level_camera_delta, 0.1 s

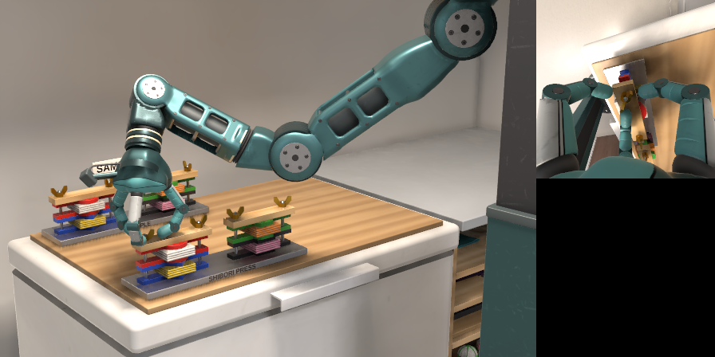R -212 515 1429, 0 100 0, 13 0 99, 41, tips 0 -29 136, 25 14 137, -25 14 137. Base. Camera 618, 0 27 96, 100 1 0

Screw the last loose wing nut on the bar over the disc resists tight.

R500499500500500500493t500505500i495497500m505497500 B500500500
